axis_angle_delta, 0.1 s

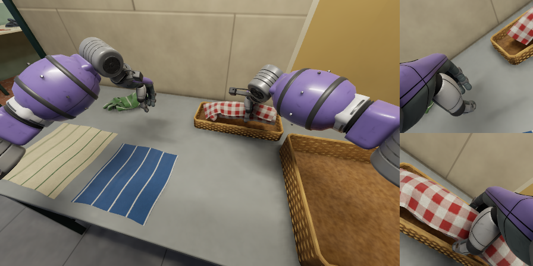R 714 -38 109, 10 -1 -100, 100 0 10, 51, tips 17 12 124, 21 79 125, 4 76 126, -13 76 122. L 599 321 158, 0 0 -100, -100 0 0, 22, tips 15 -28 124, 21 -65 126, 4 -65 125, -12 -66 122. Base. Head 14 43. Camera 181 21 470, 71 18 -68, 25 -97 0

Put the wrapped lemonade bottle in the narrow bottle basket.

right position: 0.0 0.0 0.2; rotation: 0.94 -0.34 0.05 0.1; gripper: 3.6; thumb: 0.3 5.0 -1.7; index: -0.1 -2.9 -0.7; middle: 0.1 -1.7 -0.5; ring: 0.0 -0.6 -0.1
left position: 0.0 0.0 0.0; gripper: 2.3; thumb: 0.0 0.1 0.0; index: 0.0 0.0 0.0; middle: 0.0 -0.1 0.1; ring: 0.0 0.1 0.0
base: 0.9 0.0 0.0
